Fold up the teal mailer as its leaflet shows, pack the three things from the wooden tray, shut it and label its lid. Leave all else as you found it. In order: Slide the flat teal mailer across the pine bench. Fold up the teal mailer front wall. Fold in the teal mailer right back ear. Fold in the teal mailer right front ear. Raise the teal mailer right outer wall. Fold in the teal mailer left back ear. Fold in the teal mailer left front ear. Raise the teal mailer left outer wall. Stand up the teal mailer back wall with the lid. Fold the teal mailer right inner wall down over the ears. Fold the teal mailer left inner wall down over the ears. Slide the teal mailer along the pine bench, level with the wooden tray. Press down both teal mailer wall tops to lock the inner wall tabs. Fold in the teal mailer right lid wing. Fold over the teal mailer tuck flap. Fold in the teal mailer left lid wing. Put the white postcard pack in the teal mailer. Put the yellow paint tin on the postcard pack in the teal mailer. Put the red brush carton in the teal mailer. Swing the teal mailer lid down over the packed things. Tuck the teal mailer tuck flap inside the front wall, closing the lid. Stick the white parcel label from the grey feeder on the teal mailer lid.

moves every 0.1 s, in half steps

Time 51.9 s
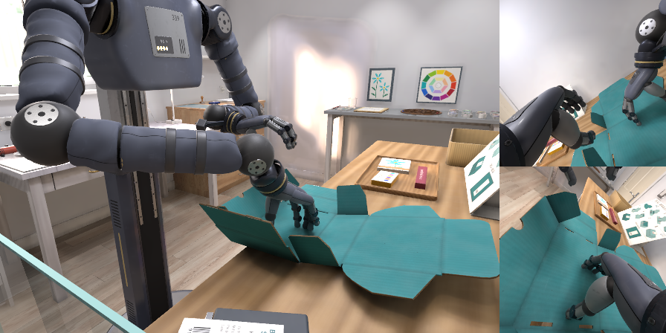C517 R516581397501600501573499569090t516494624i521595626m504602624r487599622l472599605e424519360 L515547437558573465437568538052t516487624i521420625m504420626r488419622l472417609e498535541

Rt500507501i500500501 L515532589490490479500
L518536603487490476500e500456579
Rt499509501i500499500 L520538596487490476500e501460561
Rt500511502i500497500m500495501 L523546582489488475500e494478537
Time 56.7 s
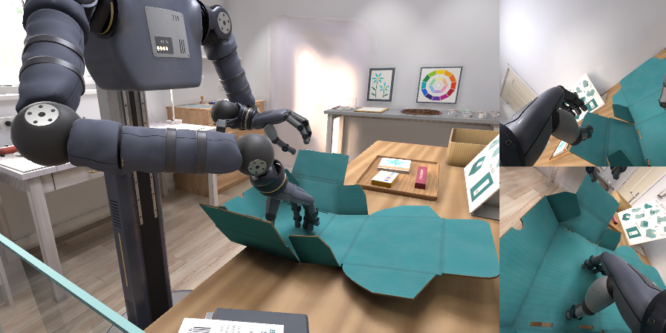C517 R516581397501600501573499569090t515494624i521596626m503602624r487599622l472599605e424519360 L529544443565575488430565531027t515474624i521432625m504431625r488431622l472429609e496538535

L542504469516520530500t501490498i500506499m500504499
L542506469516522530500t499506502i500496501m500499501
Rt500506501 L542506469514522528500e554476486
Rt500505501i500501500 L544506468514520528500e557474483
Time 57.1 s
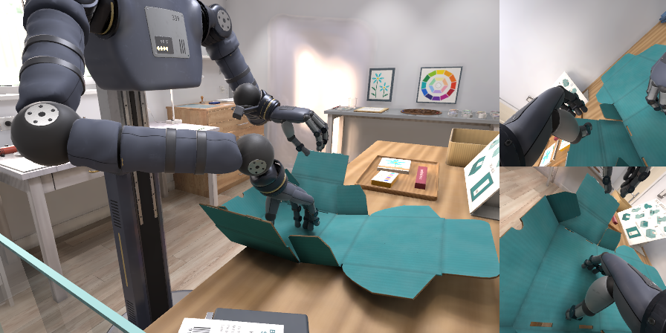C517 R516581397501600501573499569090t515494624i521596626m504602624r487599622l472599605e424519360 L537545437546588489425545549025t515472624i521433625m504432625r488431622l472429609e506534532

Rt500504501m500498501 L544506468514520531500
L544506468514522531500
L542506469516522530500
L538508470513524527500
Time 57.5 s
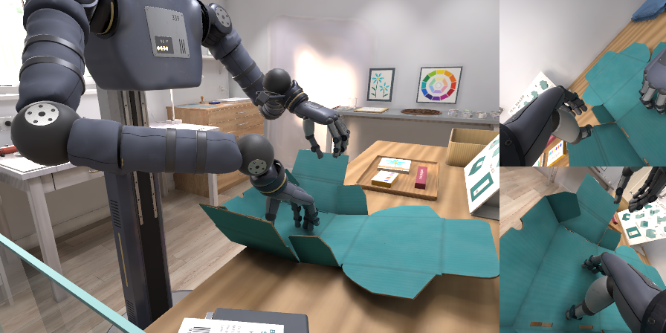C517 R516581397501600501573499569090t515494624i521596626m503602624r487599622l472599605e424519360 L545546430524597494427522564028t515475624i521432625m504431626r488431622l472429609e517528527

Rt500505501 L531508475511526523500
Rt500506501i500500501 L524508484508530517500
Rm501497501 L517508492504536513500
Rt500507501i500499500 L513510496501538510500
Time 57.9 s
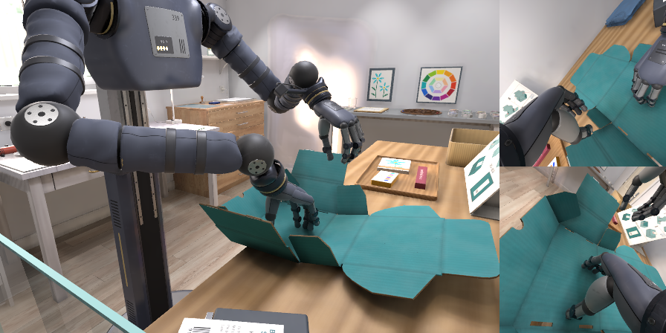C517 R516581397501600501573499569090t515494624i521596627m503602625r487599622l472599605e424519360 L550548427510599497442508581028t515475624i521432625m504431626r488431622l472429609e524522526

Rt500510502i500497500m501496501 L513510496501538510500
Rt500513502i500496500m500495501 L514510494501536510500
Rt500512502 L514508494503536508500
L513508493503538508500
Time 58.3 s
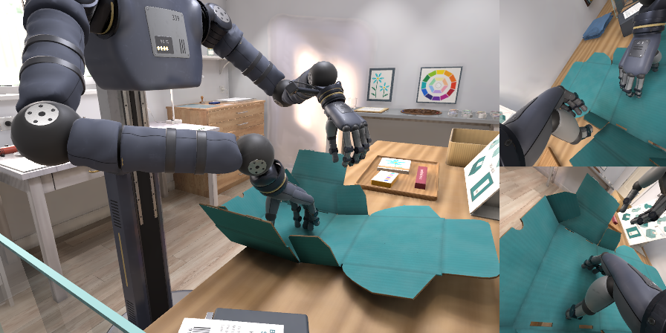C517 R516581397501600501573499569090t515494624i521596626m504602624r487599622l472599605e424519360 L552549426503600497466504594028t515475624i521432625m504431626r488431622l472429609e529517528

Ri500497500 L511510494501538510500
Rt500511501 L511510494501538510500
L513510493503538508500
Rt500509501i500498500m501496501 L513510493503538508500
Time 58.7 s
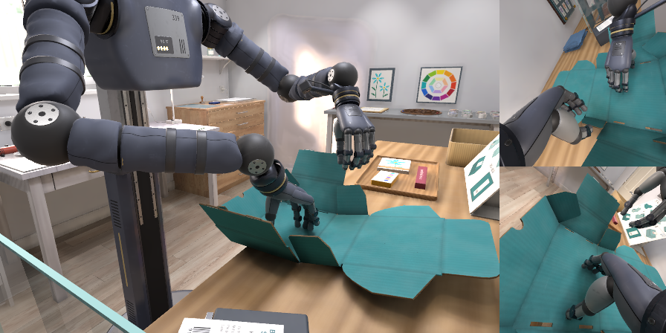C517 R516581397501600501573499569090t515494624i521596625m503602624r487599622l472599605e424519360 L554551425496600499494501600028t515475624i521432625m504431626r488431622l472429609e533513524

Rt500507501i500499500m501497501 L513510493503538508500
Rt500506501 L513508493503538508500
Rt500505501i500500501 L513508493503538508500
Rt500504501i500501500m500498501 L513510493503538508500
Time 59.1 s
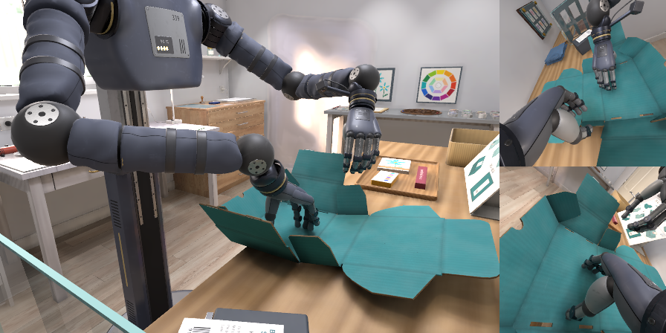C517 R516581397501600501573499569091t515494624i521596626m504602624r487599622l472599605e424519360 L555552425490599503523499597028t515475624i521432625m504431626r488431622l472429609e536510516

L513510493503536508500
Rt500503501 L513512493503536508500
L513518493503534508500
Ri500502500 L510534493501522504500
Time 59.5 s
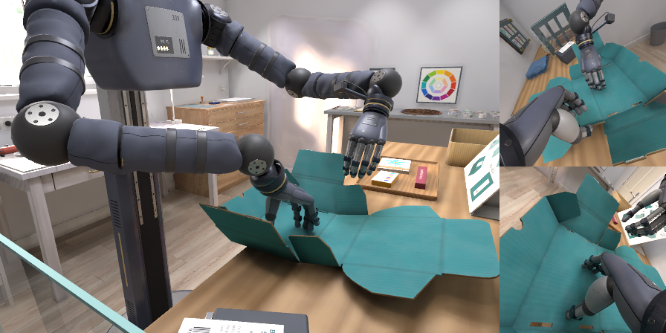C517 R516581397501600501573499569090t515494624i521596625m503602624r487599622l472599605e424519360 L557555424485598509548500588028t515475624i521432625m504431626r488431622l472429609e537508505

L508550494501510501500
L507564496501504501500
Rt500504501i500499500 L507568496
Rt500506501m501498501 L506548497
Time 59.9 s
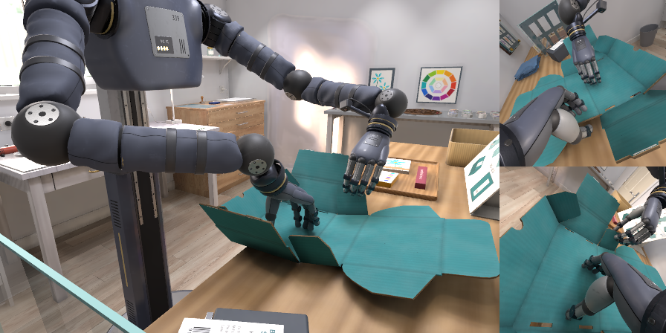C517 R516581397501600501573499569091t515494624i521597626m503602624r487599622l472599605e424519360 L558567423484598510553500585028t515475624i521432625m504431626r488431622l472429609e535510498

hold
hold
Rt500505501 L503502497
hold
Rt500504500i500500501 L503502497t500497500i500502500m500503500r500503500l500503500
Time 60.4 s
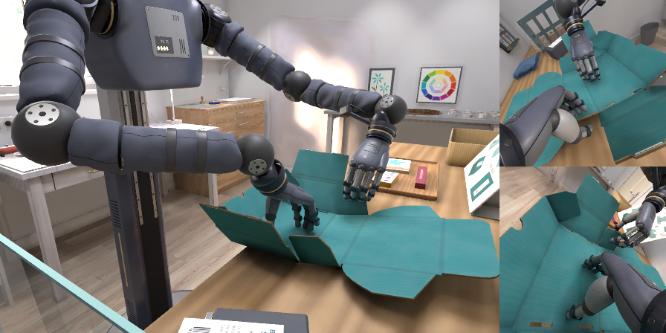C517 R516581397501600500573499569091t515494624i521597625m504602624r487599622l472599605e424519360 L559569423484598510552500585028t515475624i521432625m504431626r488431622l472429609e535510497

Lt500495500i500505500m500506500r500506500l500505500
Rt500503501 Lt500495500l500506500
Ri500500499 Lt500495500i500505500m500506500r500506500l501506500
Lt500496500i500505500m500506500r500506500l501506500
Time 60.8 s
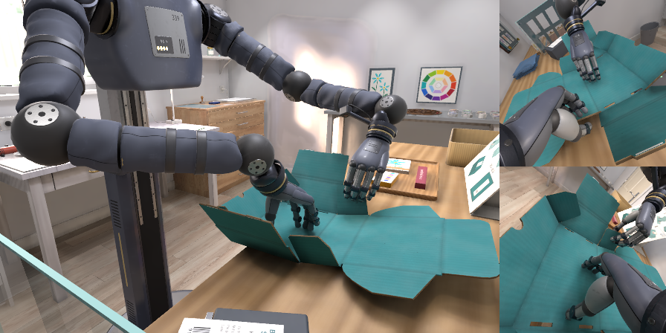C517 R516581397501600501573499569091t516494624i521597626m504602624r487599622l472599605e424519360 L559569423484598510552500585017t515469624i521437625m504437626r488437622l472435609e535510497

Rt500506501i500499500m500497501 Lt500496500i500505500m500506500r500506500l500506500
Rt500509501i500498500m500497501 Lt500496500i500505500m500506500r500506500l500506500
Rt500508501 Lt500496500i500505500m500506500r500506500l500506500
Lt500499500i500505500m500506500r500501499l500506500
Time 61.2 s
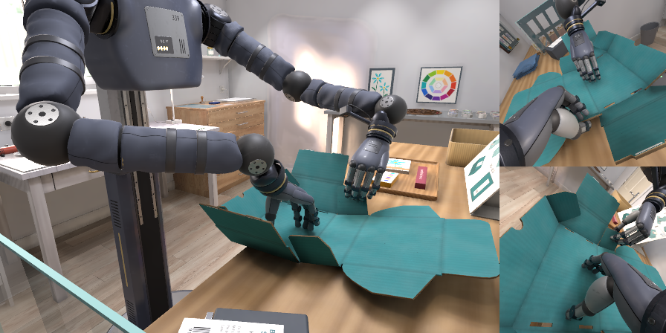C517 R516581397501600500573499569091t515494624i521597625m504602624r487599622l472599605e424519360 L559569423484598510552500585007t515466625i521443626m504444626r487443623l472443610e535510497

Rt500506501i500499500m500497501 Lt500500499i500506500m500501499r500500499
Rt500505501 Lt500497500m500503499r500502499l500503500
Rt500504501i500500501m500498501 Lt502484495i500506497m501506497l500503500
Lt504470487i499512493m501510495r501504499
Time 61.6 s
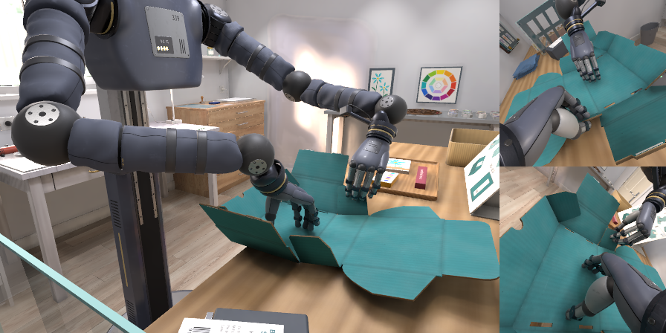C517 R516581397501600500573499569091t515494624i521597625m504602624r487599622l472599605e424519360 L559569423484598510553500585003t515465625i521448625m504445627r487444622l472448610e535510497

Rt500503501 Lt506459477i499518489m501515492r501507497
Rt500504501 Lt505463480i499519490m501516492r501508497
Rt500508501i500498500m500496501 Lt506465481m501517491
Rt500511501i500496500 Lr501508497
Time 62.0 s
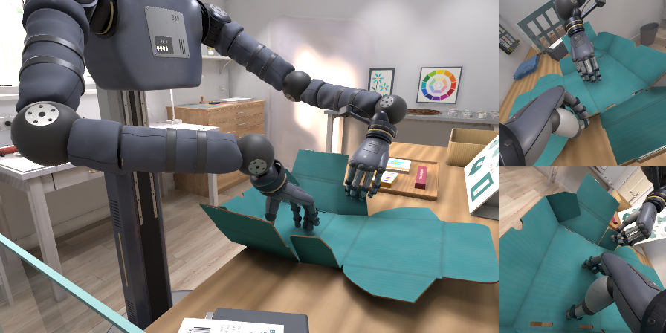C517 R516581397501600501573499569091t515494624i521597626m504602624r487599622l472599605e424519360 L558569422484598509553501585000t515460623i520448624m508445626r487444622l472449610e535510497

Rm500495501 Lm497515492
Rt500510502
Rt500508501i500498500m500496501
Rt500506501i500499500
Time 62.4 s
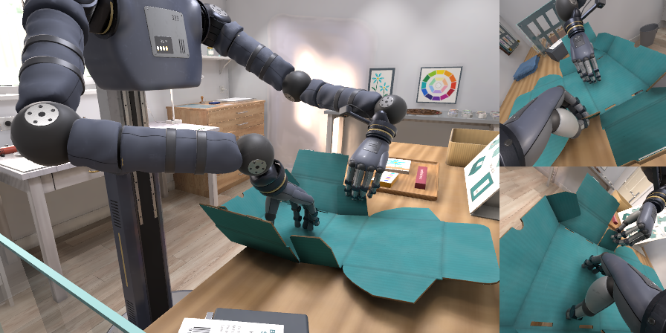C517 R516581397501600501573499569090t515494624i521597625m503602624r487599622l472599605e424519360 L558569422484598509553501585000t513460623i520449624m502445626r487445622l472449610e535510497

Rt500505501m501497501 L507506501
Rt500504501i500500501 L496502490501498496500
L482500479499498493500
Rt500503501i500501500 L469500483496498487500
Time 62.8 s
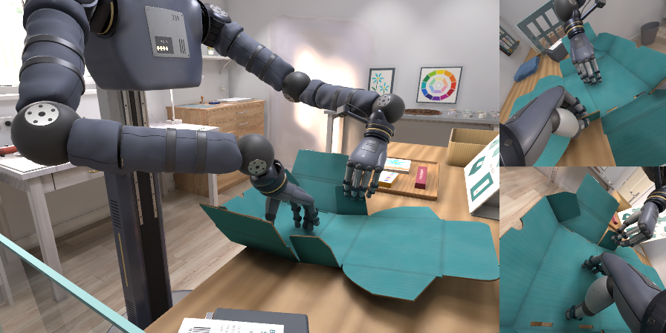C517 R516581397501600501573499569090t515494624i521596626m504602624r487599622l472599605e424519360 L556568420486599508553501585000t514460623i520448624m502447626r488446621l472449610e534511498

Rt500505501i500500499 L462502496492498480500e493522561
Rt500508501i500499500m500496501 L456508510486498475500e490524581
Rt500509501i500498500 L452514520484500473500t506468482i500521489r501505498
Rt500508501i500499500m500497501 L450524524484500473500
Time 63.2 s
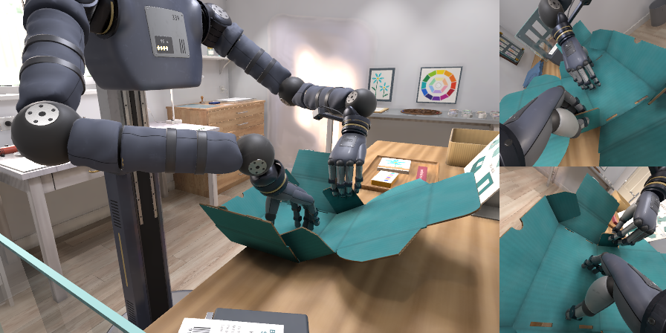C517 R516581397501600501573499569091t515494624i521596626m504602624r487599622l472599605e424519360 L548567420504600498552500585000t515458622i519446625m502448625r488448620l472449610e532515513

Rt500506501 L453534527484500476500i500523488
Rt500505501i499500500 L455544528484500476500
Rt500504501m500497501 L460548528487500476500t505467481i500521490m503510495r500502499
L476540518493500487500
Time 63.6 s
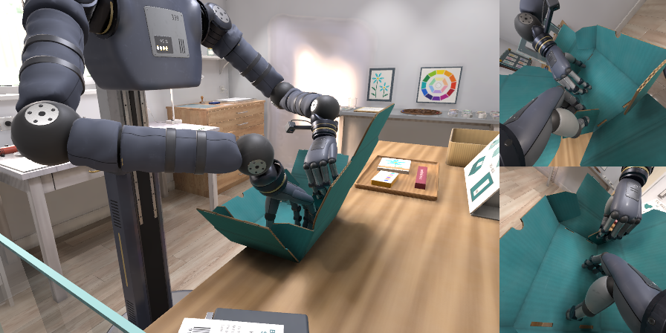C517 R516581397501600500573499569091t515494624i521597625m503602624r487599622l472599605e424519360 L540571425525595484552500585000t516457622i520445626m503448624r488450620l472449610e526520528

Rt500503501i500501500m501498501 L493526507
hold
hold
Li500523488m500511494r500501500
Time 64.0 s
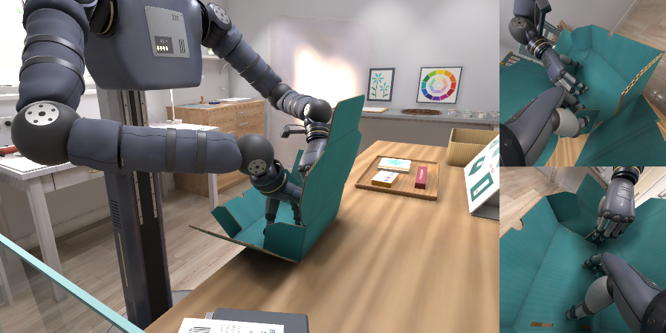C517 R516581397501600500573499569091t515494624i521597626m503602624r487599622l472599605e424519360 L539572425527595483552501585000t517457622i520445626m505448624r488450620l472449610e525520529

Rt500504501
R494512497t500503501
R494484497t500501500i500503500m501499501r500502500l500501499
R493460499500506503500t501497500i500504500m501499501r500503500l500502499
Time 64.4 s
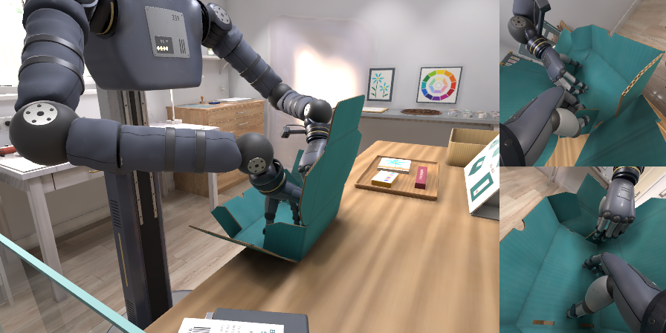C517 R515580397500600500573500569089t515496625i521598625m504601625r487599622l472599605e424519359 L539572425527595483552501585000t517456622i520444626m502448624r488450620l472449610e525521529

R492442500499514504500t500495499i500504500r500504500l500503499 Lt503469482m503510496r500502500
R486444503496522507500m500501500
R482450504496530510500
R479454504496534510500 Lm500512494r501503499
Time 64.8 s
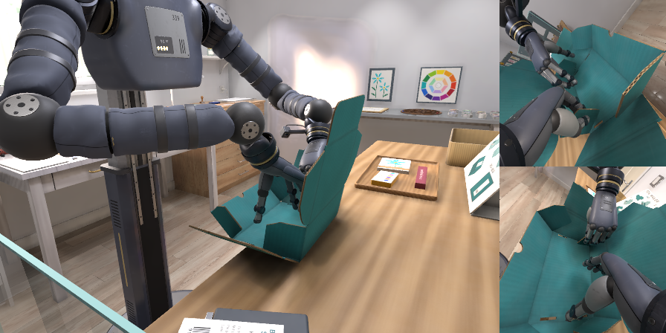C517 R511568397495600498583505556096t515491624i521603625m504602625r487603622l473600605e421516356 L539572425527595483552501585000t517456622i520444626m506448625r488451620l472449610e525520529

R477454503496536510500
R477454503497536511500l499502499
R479456504496536513500
R479456504494536511500
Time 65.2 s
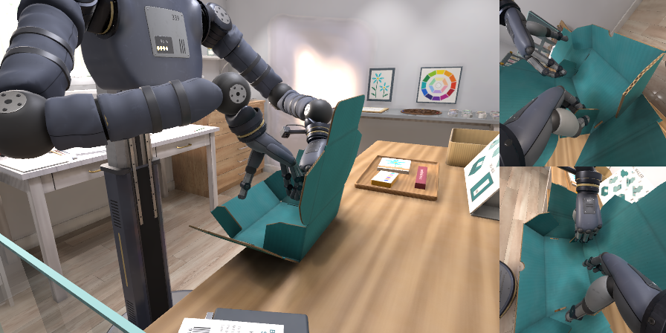C517 R505558398487599498594513532096t515491624i521602625m504602625r487603622l472601604e419515354 L539572425527595483552501585000t517456622i520444626m504448625r488451620l472449610e525520529

R479454504496536510500
R477464503497532506500
R475480503496528496500
R470498501496526484500e456506496
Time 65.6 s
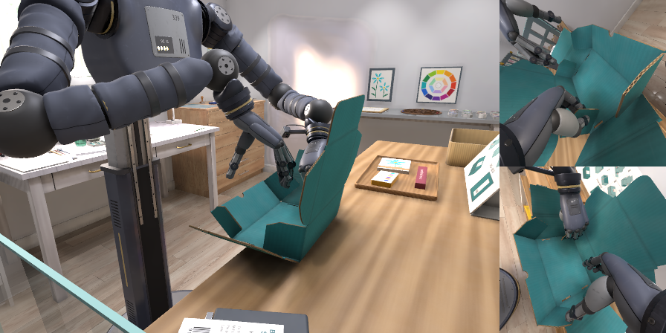C517 R500550399485599498599516507096t515491624i521602625m504602625r487603622l472601604e418515354 L539572425526595483552501585000t517456622i520444626m504448625r488451620l472449610e525520529

R469510500497522475500
R469516500496518470500
R469518500494518469500
R469520503496518467500
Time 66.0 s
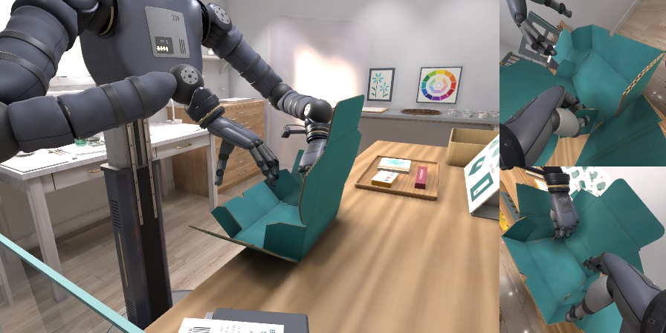C517 R494552399506600496599494491096t515491624i521602625m504602625r487603622l472601604e402518355 L539572425527595483552501585000t517456622i520444626m504448625r488451620l472449610e525520529

R469520503496518467500
R470520501494518469500
R470520501494518469500 Lt502470483r500503498
R470520501496520467500
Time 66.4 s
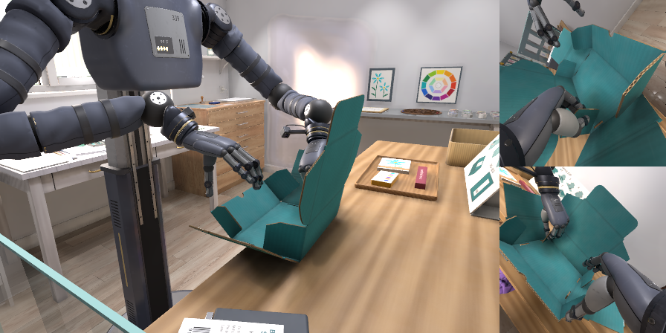C517 R487556399528595490593470479096t515491624i521602625m504602625r487603622l472601604e385521362 L539572425527595483552501585000t517456622i520444626m504448625r488451620l472449610e525520529

R469520500496520467500
R472520500494518469500
R472520500494518469500
R472520500496520467500e452506545
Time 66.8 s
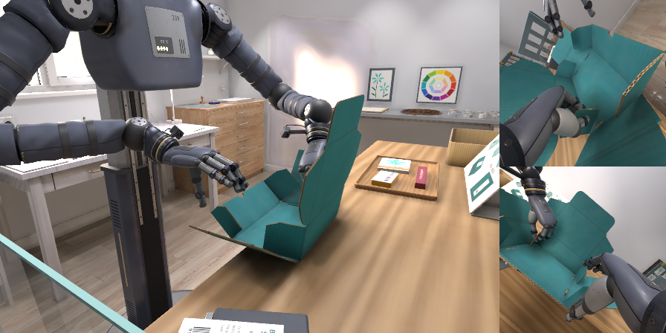C517 R481560399548586482579448467096t515491624i521602625m504602625r487603622l472601604e370523372 L539572425526595483552501585000t517456622i520444626m504448624r488451620l472449610e525520529

R470520499496520467500
R467524490503514472500
R465532476516508476500
R462538462524504479500
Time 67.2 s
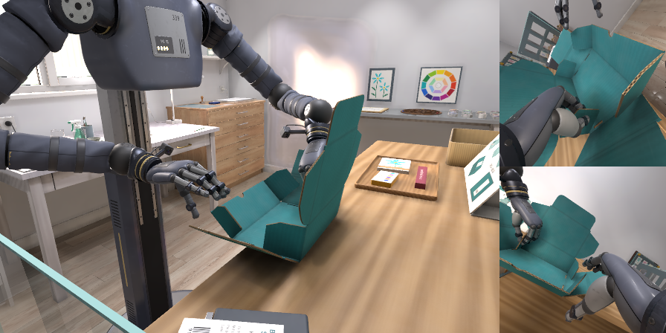C517 R474565397563574479562435457096t515491624i521602625m504602625r487603622l472601604e362521377 L539572425527595483553501585000t517456622i520444626m504448625r488451620l472449610e525520529

R459540453530502482500
R458542449533500482500
R456542450535500482500
R466538452534500483500
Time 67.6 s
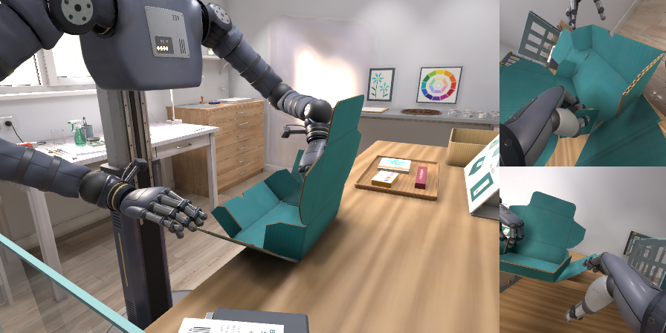C517 R464574387574567496553438442096t515491624i521602625m504602625r487603622l472601604e358513371 L539572425527595483552501585000t517456622i520444626m504448624r488451620l472449610e525520529

R484530456528502486500
R513518462524506490500
R541506470521510493500 Lt501470483m501511495
R550488487516510496500
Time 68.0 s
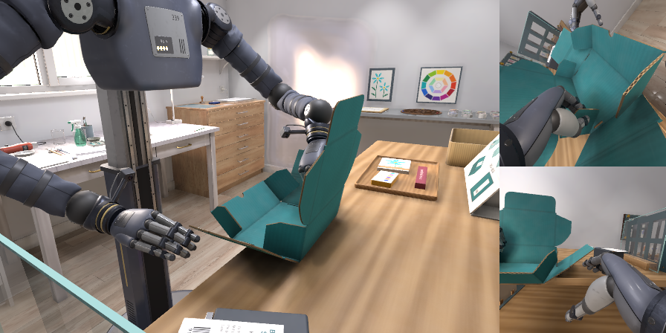C517 R466578379580560505546446429096t515491624i521602625m504602625r487603622l472601604e361513369 L539572425527595483552501585000t517456622i520444626m504448625r488451620l472449610e525520529

R537468514
R528458531504506499500
R528464542506512494500 Lm500512494
R531472545506516492500e511542537
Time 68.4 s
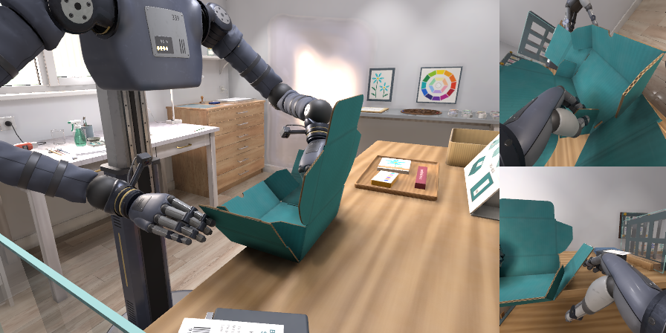C517 R473570385581558503539449424096t515491624i521602625m504602625r487603622l472601604e361517373 L539572425527595483552501585000t517456622i520444626m504448625r488451620l472449610e525520529

R535476547506516489500
R541480544506516489500 Lm502508496r501504498
R544484544506516489500
R545488545504514490500i501500500
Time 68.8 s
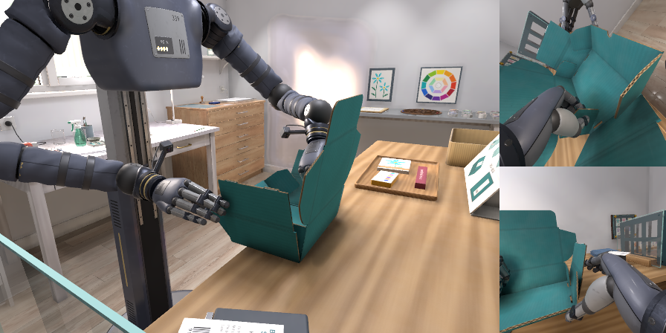C517 R481565394586551495525449417096t514491624i520602625m504602625r487603622l472601604e366528384 L538572425526595483552501585000t517456622i520444626m502448625r488451620l472449610e525521529

R547488544501512493500t501500500
R538490533
R520496514501502499500
Lt500471483i500525487m502509495r501503499
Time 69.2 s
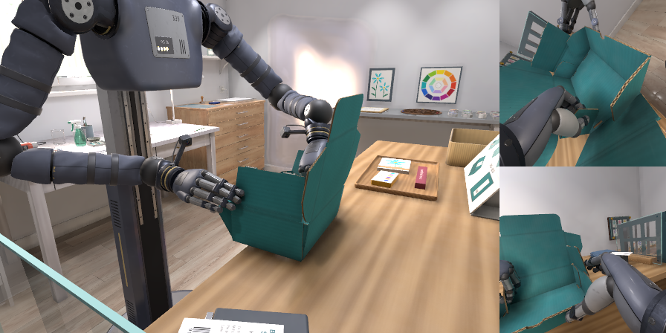C517 R488563401587548490518449416096t514491624i521603625m504602625r487603622l472601604e372535393 L539572425526595483552501585000t517456622i520444626m502448624r488452620l472449610e525521529

R503502500500500500500
hold
Rt502501500
Ri501499500
